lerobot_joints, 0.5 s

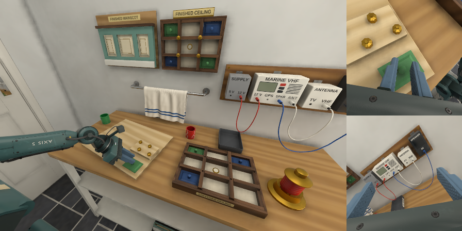R joints -17 53 76 138 -101 68 35, 345 -437 408, 100 4 -7, 1 -92 -40, 110. L joints 89 91 -109 113 -72 41 -43, 412 344 55, 38 -48 -79, -78 -62 0, 23. Torso joints 297. Base. Head 21 30. Camera 114 32 500, 81 31 -50, 35 -94 0
{"right_j1.pos": -16.6, "right_j2.pos": 52.8, "right_j3.pos": 76.4, "right_j4.pos": 138.3, "right_j5.pos": -100.6, "right_j6.pos": 68.1, "right_j7.pos": 35.4, "right_grip.pos": 100, "left_j1.pos": 89.2, "left_j2.pos": 90.9, "left_j3.pos": -108.9, "left_j4.pos": 113.2, "left_j5.pos": -71.9, "left_j6.pos": 40.6, "left_j7.pos": -43.1, "left_grip.pos": 20, "t1.pos": 296.9, "forward.pos": 0.0, "left.pos": 0.0, "turn_left.pos": 0.0, "pan.pos": 20.6, "tilt.pos": 29.8}

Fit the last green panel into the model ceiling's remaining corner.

{"right_j1.pos": -16.6, "right_j2.pos": 52.8, "right_j3.pos": 76.3, "right_j4.pos": 138.3, "right_j5.pos": -100.6, "right_j6.pos": 68.1, "right_j7.pos": 35.4, "right_grip.pos": 100, "left_j1.pos": 87.2, "left_j2.pos": 89.7, "left_j3.pos": -110.2, "left_j4.pos": 112.1, "left_j5.pos": -71.6, "left_j6.pos": 37.5, "left_j7.pos": -44.6, "left_grip.pos": 20, "t1.pos": 296.9, "forward.pos": 0.1, "left.pos": -0.1, "turn_left.pos": 0.0, "pan.pos": 20.5, "tilt.pos": 29.8}
